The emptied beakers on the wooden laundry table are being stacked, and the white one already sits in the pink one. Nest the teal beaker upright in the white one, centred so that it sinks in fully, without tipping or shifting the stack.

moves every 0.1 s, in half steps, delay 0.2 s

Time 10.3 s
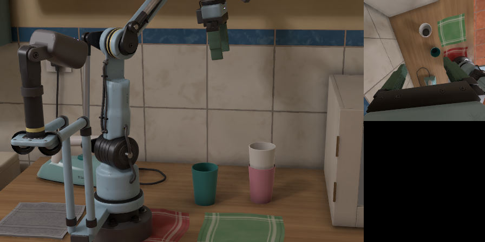C516 R523570640514599500478503403094

hold
R497512497499496498500
R492532491500490497500
R484556485500484494500
R479574479501478492500
R475588477501474489500
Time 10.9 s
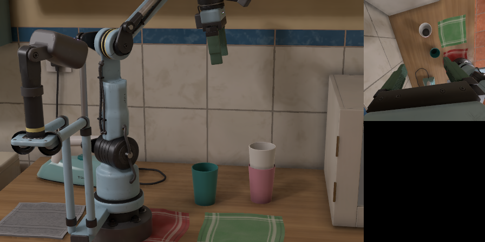C516 R522574638515599501482504402094

R472596474499472487500
R472600474499472487500
R472600474499470487494
R473598475501470489500
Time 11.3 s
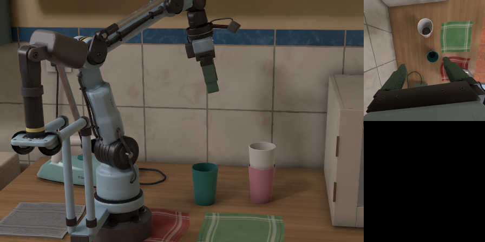C516 R517592634523597504501504400094

R473600475501470489500
R476600478499472490500
R479600479498472489500
R483596483498474489500
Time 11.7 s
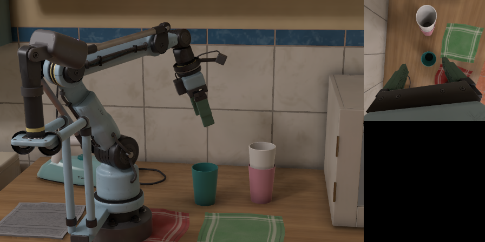C516 R511613629530595510522504402088

R489588488499476490500
R498570494501480492500
R504552499500484494500
R504530502
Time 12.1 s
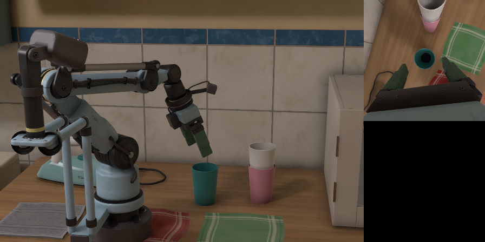C516 R508632626535592515539501408088

hold
R500502500500500500500
hold
hold
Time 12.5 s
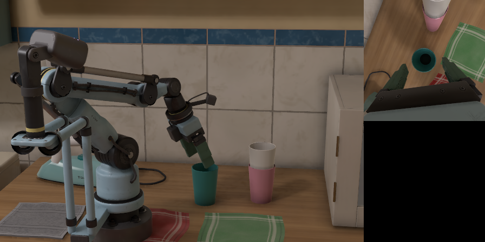C516 R509637626536592517544500410088

R508520506
R515540511500500500497
R520554511
R520556511
R518546508
